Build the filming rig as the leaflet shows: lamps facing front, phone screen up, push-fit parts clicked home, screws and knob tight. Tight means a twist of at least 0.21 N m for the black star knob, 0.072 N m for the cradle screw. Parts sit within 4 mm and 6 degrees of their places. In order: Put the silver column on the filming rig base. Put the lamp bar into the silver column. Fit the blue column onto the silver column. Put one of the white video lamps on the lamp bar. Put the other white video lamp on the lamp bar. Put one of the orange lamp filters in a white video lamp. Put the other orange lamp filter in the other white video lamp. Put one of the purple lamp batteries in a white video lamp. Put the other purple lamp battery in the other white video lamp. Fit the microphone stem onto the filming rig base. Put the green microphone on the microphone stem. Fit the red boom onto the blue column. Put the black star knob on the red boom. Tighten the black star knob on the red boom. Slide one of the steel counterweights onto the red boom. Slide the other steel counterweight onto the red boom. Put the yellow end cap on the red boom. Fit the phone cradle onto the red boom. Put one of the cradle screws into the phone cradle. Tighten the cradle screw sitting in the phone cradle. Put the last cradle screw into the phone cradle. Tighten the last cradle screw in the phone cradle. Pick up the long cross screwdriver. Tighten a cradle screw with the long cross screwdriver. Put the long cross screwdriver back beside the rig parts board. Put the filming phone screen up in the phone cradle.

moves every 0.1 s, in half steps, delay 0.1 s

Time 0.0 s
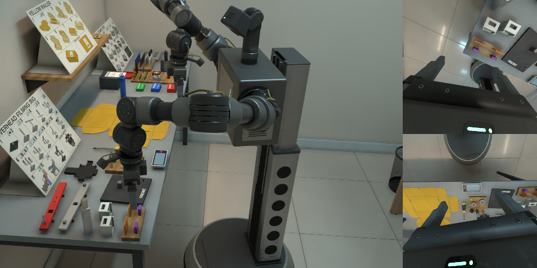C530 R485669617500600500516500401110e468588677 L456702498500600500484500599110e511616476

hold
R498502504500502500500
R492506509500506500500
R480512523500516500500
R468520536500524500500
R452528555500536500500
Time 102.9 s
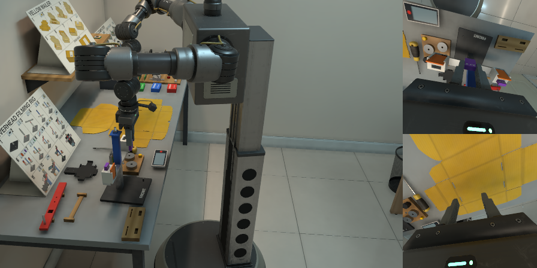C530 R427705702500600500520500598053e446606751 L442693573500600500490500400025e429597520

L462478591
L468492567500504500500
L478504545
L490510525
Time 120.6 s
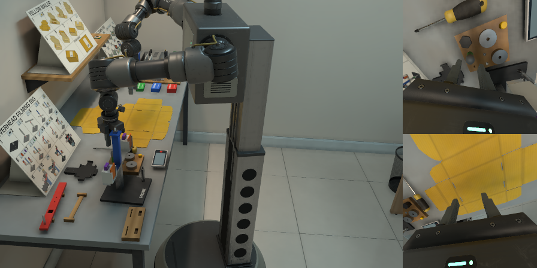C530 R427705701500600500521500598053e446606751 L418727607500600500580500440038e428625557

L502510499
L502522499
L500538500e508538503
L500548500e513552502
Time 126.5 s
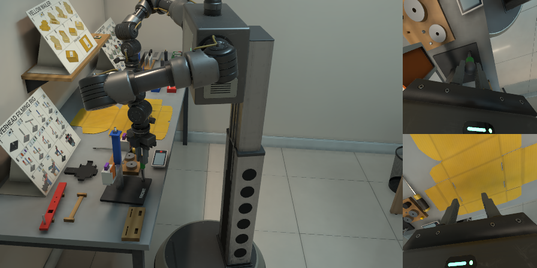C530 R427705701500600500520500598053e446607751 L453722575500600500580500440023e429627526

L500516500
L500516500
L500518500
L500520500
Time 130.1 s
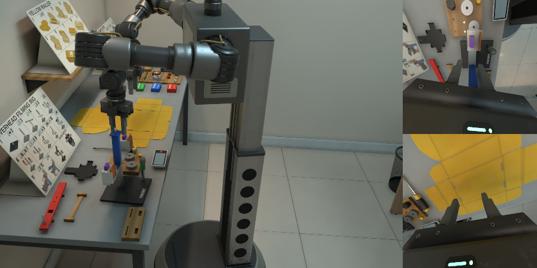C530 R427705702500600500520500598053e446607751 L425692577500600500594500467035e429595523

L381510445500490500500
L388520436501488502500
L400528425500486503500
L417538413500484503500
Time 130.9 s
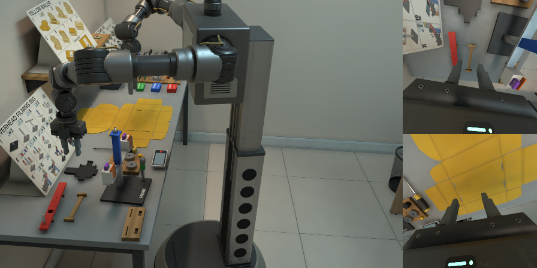C530 R427705701500600500520500598053e446607751 L393702549501600500599499484035e431604512

L491518463498492501500
L497510479
L498506489
hold
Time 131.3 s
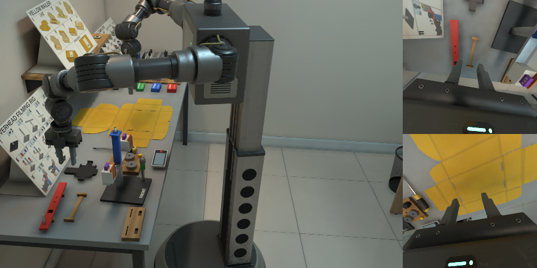C530 R427705701500600500520500598053e446607751 L391705544501600500599499487035e432605510

hold
L500500500
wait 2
R500504500 L502504499
R500516500e499514498 L502516499e499512498
R500532500e497530497 L500532500e502530499
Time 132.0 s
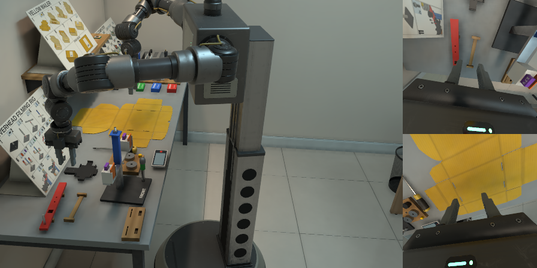C530 R427706701500600500521500598053e446607751 L391706544500600500599500487035e432606510

R502548499e499548498 L500548500e500546500
R500558500e499556498 L498558501e500556500
R500558500e499556498 L500558500e500556500
R500554500e499552498 L500554500e500554500
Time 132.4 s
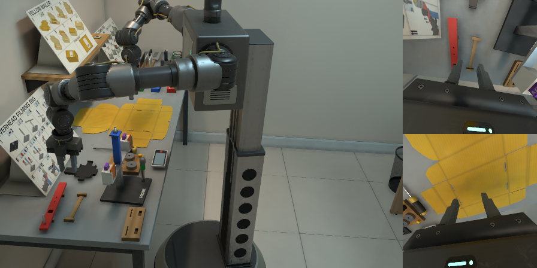C530 R427715702500600500521500598053e446617751 L391716544500600500599500487035e432617510

R499548498e499550498 L500548500e502548499
R500546500e500550500 L500548500e502548499
R500540500e501548502 L500540500e502542496
R500528500e501534502 L500528500e500532497
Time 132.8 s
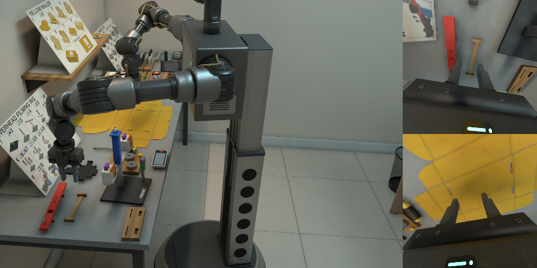C530 R427725702500600500520500598053e446627751 L391725544500600500599500487035e432626510

Re500516500 Le502512496
hold
hold
hold
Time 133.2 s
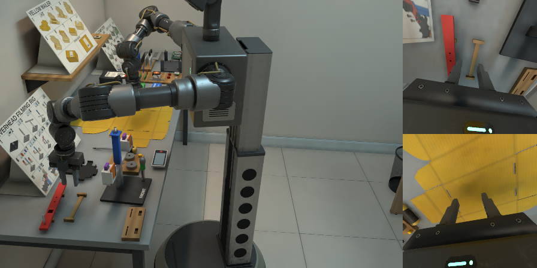C530 R427727701500600500520500598053e446629751 L391727544500600500599500487035e432628510

hold
L493504495500498500511
L488506489500494500500
L473514478500490500500
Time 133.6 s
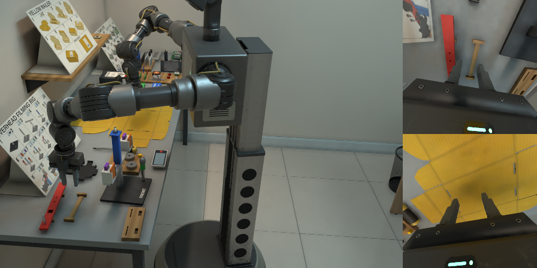C530 R427728701500600500520500598053e446629751 L391728543500600500599500488045e432628510

L460520469501488502500
L445526461501484502500
R500500500 L441530456500482500500
L450532464500486500500
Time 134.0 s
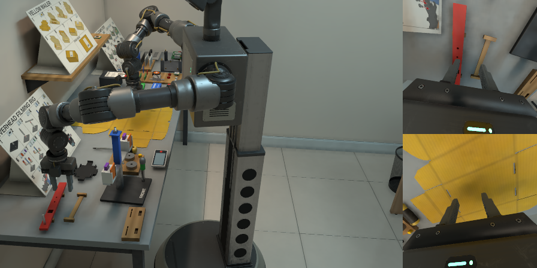C530 R427727701500600500520500598053e446629751 L382732537500600501600500497046e430634514

L468532475498490501500
L484526488
L495518494
L499508498
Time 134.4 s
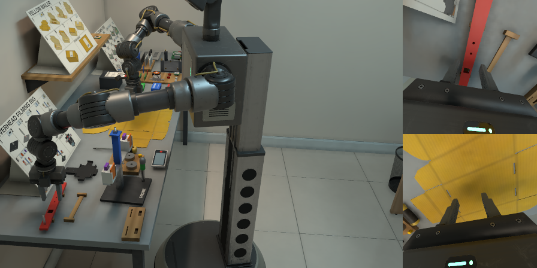C530 R427727702500600500520500598053e446629751 L376738533500600500600500503046e429639519

L500504500
hold
hold
hold
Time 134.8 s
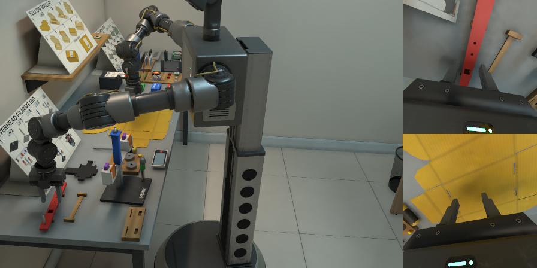C530 R427727702500600500521500598053e446629751 L376738533500600500600500503046e429639519

L502506499
L502516499
L500530500
L498536501
L500532500
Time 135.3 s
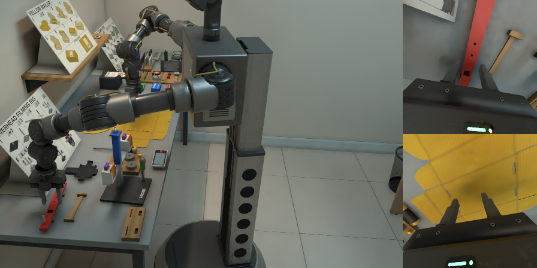C530 R427727701500600500520500598053e446629751 L376742533500600500600500503046e429643521

L500524500
L500512500
hold
hold
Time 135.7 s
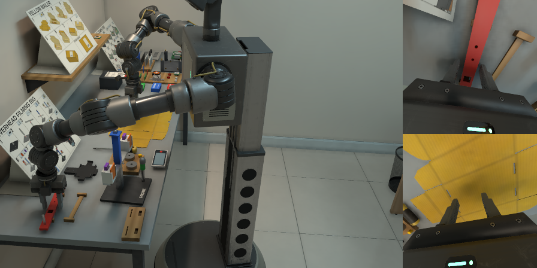C530 R427727701500600500520500598053e446629751 L376746533500600500600500503046e429646522

L500500500502500499460
L500500500502500499460
L502500499500500500460
L502500499498500501460
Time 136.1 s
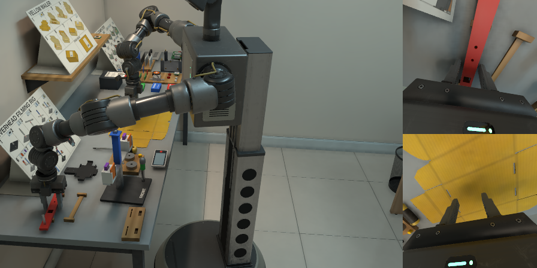C530 R427728702500600500520500598053e446629751 L376746533500600500600500503028e429646522

L499500498500500500472
hold
hold
hold
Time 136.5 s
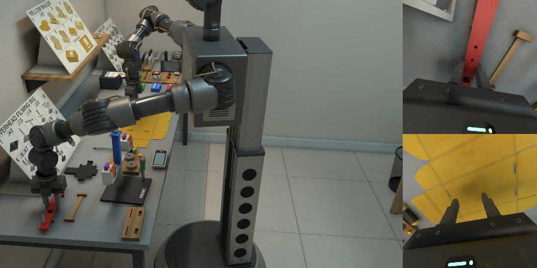C530 R427727702500600500520500598053e446629751 L376746533500600500600500503028e429646522

L501490502
L503478503501502502500
L509458508501510502500
L520442517500518500500e502438469
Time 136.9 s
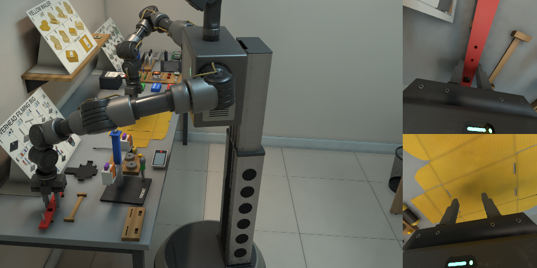C530 R427728701500600500520500598053e446629751 L377743533500600501600500501028e430643519

L532422533500530500500e502424466
L545408548500542500500e505412466
L554400556500550500500e511414470
L557394559500554500500e511408480
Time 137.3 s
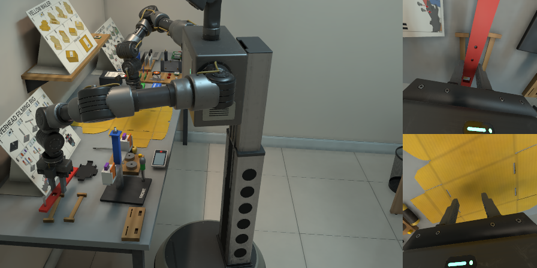C530 R427727702500600500521500598053e446628751 L384727541499600500597501476028e431627513

L560392559500554497500e512410492
L558390561500554497500e513406502
L559394562500554497500e515412508
L559392562500556500500e518412511
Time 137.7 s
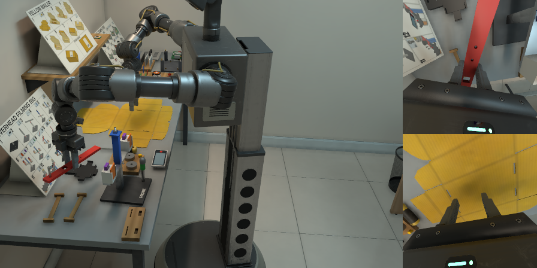C530 R427728701500600500520500598053e446629751 L395706553500600500582500443028e433609512

L559392562500558500500e520414517
L564394561502558499500e523414520
L574400558500562497500
L585410548499566498500
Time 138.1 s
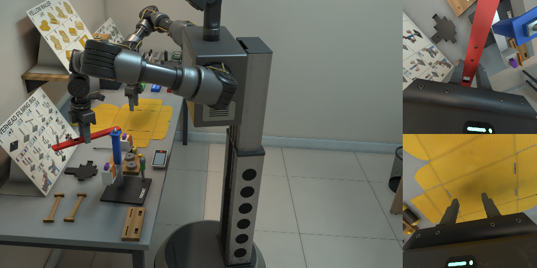C530 R427727701500600500520500598053e446629751 L408686564499600501554501416028e438593515

L600428532500572500500
L611444520502572499500
L607458507500566497500
L590470503500556497500
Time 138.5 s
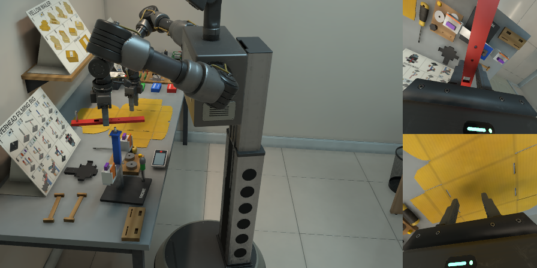C530 R427727702500600500520500598053e446629751 L428675569499600500511500401028e444582513

L565486502500542497500e519476494
L545500503500528497500
L524508503500516500500
L510508502500506500500
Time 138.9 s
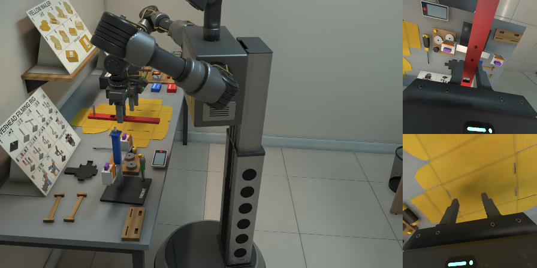C530 R427728702500600500520500598053e446629751 L438674569500600500489500401028e447579512

L503506500
hold
hold
hold
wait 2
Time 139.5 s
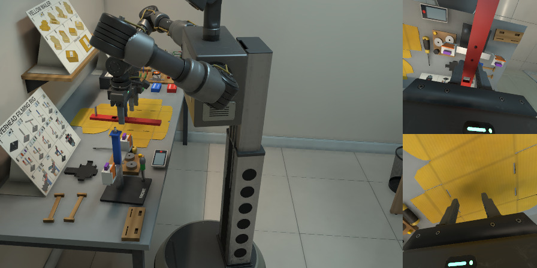C530 R427727702500600500520500598053e446629751 L438675569500600500489500401028e446580513

hold
L501500492
L504506483
L508516472
L508526467499500498500
L506528473
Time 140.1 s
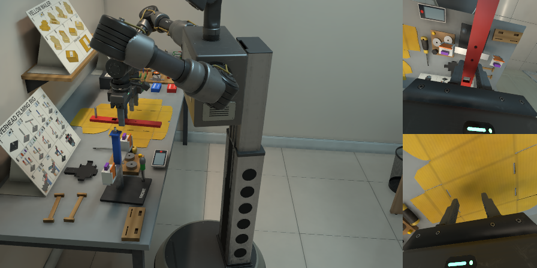C530 R427728702500600500520500598053e446629751 L439677566500600500489500401028e446582509

L504526486
L502520499
L501514502
L501508502
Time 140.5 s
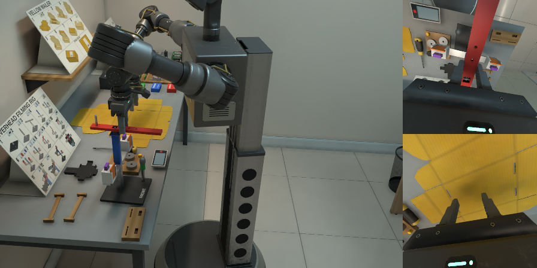C530 R427727701500600500520500598053e446629751 L439682563500600500489500401028e445585508

L502504499
L502502499
hold
hold
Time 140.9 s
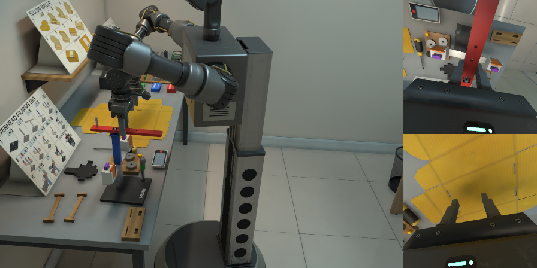C530 R427727701500600500520500598053e446629751 L439683563500600500489500401028e444586508

hold
L500504500
L500508500
L500514500
L500516500
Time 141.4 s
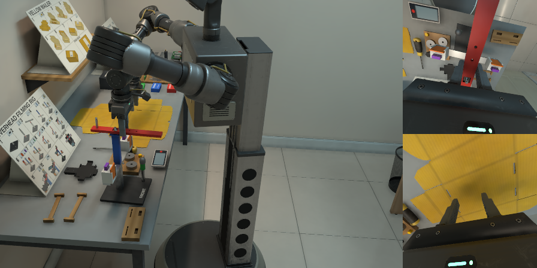C530 R427727701500600500520500598053e446629751 L439684563500600500489500401028e443587508

L500514500
L500518500
hold
hold
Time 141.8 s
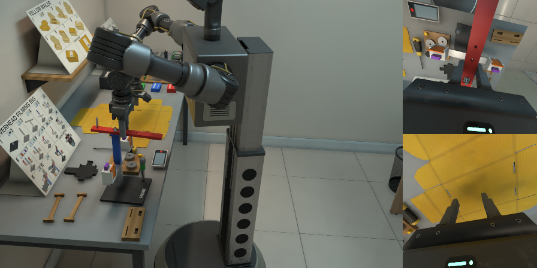C530 R427727702500600500520500598053e446629751 L439685563499600500489500401028e443588508

hold
hold
L499506498
L499502498500500497515
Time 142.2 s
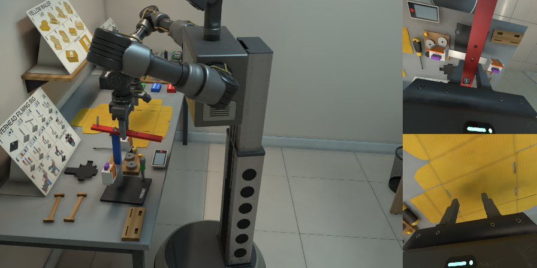C530 R427727702500600500520500598053e446629751 L439685563499600500489500401028e443588508

L500500500
hold
hold
hold
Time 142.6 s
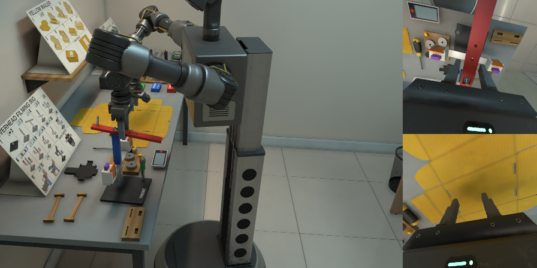C530 R427728701500600500520500598053e446629751 L439685563501600500489500401043e443588508

hold
hold
L499490498
L500478500
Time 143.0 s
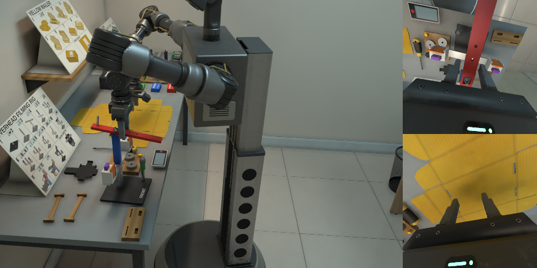C530 R427727702500600500521500598053e446629751 L439685563501600500489500401043e443588508

L500462506501496502500e518468503
L498456515500490500500
L489464539500476500500
L480484562500464500500
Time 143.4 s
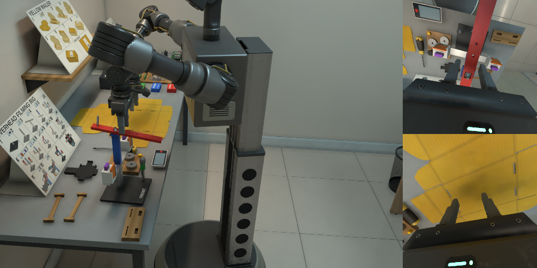C530 R427727701500600500521500598053e446629751 L439678565500600500493500400043e446582510

L469514583500458500500
L461540592500460500500
L457566593500466500500e448550598
L454584590501474502500e451564599
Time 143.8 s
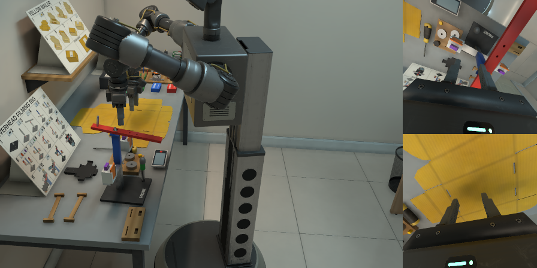C530 R427728702500600500520500598053e446629751 L433681581501600500519500402043e437587527

L457596585501480502500
L460602582501482502500
L468606579501482502500
L472610577501482502500
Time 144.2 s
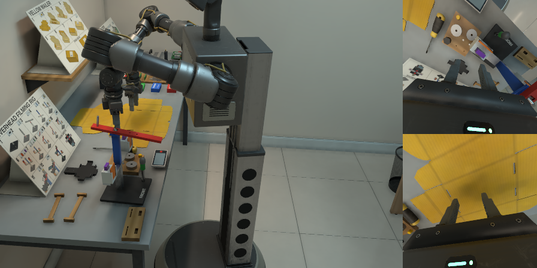C530 R427727702500600500520500598053e446629751 L425700597501600500533500406043e429603546

L476610573501482502500
L482610571500484503500
L486600563500484503500e499582572
L489584552501488502500e503576556
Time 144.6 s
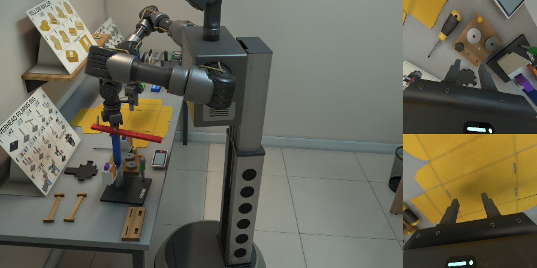C530 R427727702500600500520500598053e446629751 L421721612501600500544499410043e427621561

L492564533501490502500e501570531
L496548517e500558516
L497530505
L498516501
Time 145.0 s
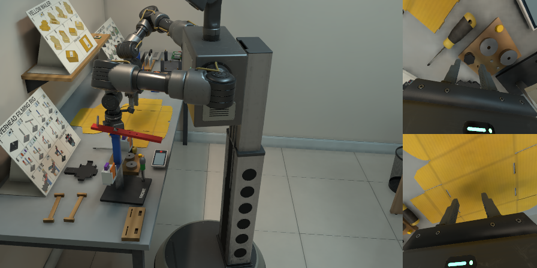C530 R427728702500600500520500598053e446629751 L419732618500600500549500413043e428632566

hold
hold
hold
hold
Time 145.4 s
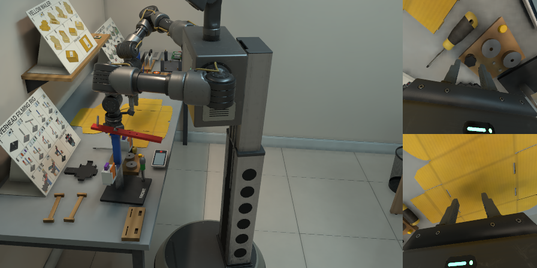C530 R427728702500600500520500598053e446629751 L419734618500600500549500413043e428633566

hold
L502508499
L502518499500498500500
L502532499e501534502
L499540498e503546497
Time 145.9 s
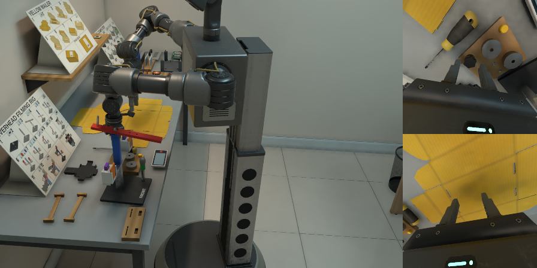C530 R427727702500600500520500598053e446629751 L419737618500600500550500413043e428635566

L499538498e503546500
L499526498
L501512502
L503504500
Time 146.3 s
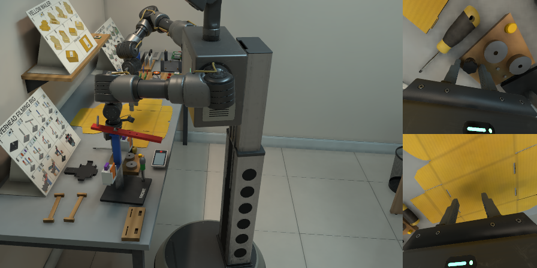C530 R427728701500600500520500598053e446629751 L419742618500600500550500413043e429642566

hold
L500500500500500500460
L500500500500500500460
L500500500500500500460
